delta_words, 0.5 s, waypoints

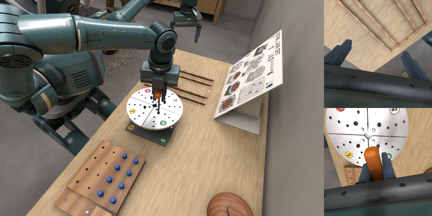R 11 428 432, 1 100 0, 99 -1 -14, 17. L 122 414 796, 1 100 1, -99 1 -15, 106. Base. Camera 617, 4 75 67, 100 -5 0

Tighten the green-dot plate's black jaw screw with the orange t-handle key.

R left 1 up 10 ccw 6 close 17 L right 0 B500500500
